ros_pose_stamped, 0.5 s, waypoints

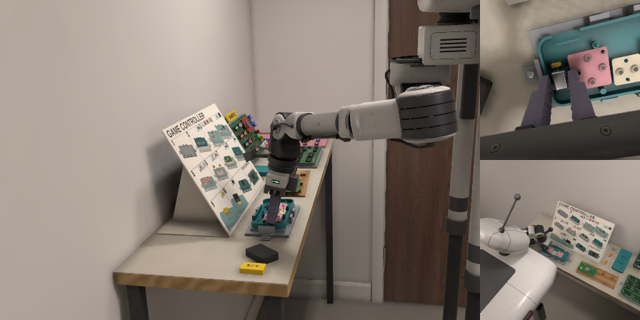R 575 137 44, 21 1 -98, 2 -100 0, 20. Base. Camera 328 1249 483, 27 -93 -25, -96 -26 -6
pose: {position: {x: 0.5753, y: 0.1367, z: 0.0443}, orientation: {x: -0.994, y: -0.011, z: -0.105, w: 0.002}}
gripper: {position: 0.0200}
base: {forward: 0.0000, left: 0.0000, turn_left: 0.000}

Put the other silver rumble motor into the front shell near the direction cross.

pose: {position: {x: 0.5787, y: 0.0858, z: 0.0743}, orientation: {x: -0.994, y: 0.087, z: -0.067, w: -0.005}}
gripper: {position: 0.0340}
base: {forward: -0.0006, left: 0.0001, turn_left: 0.000}
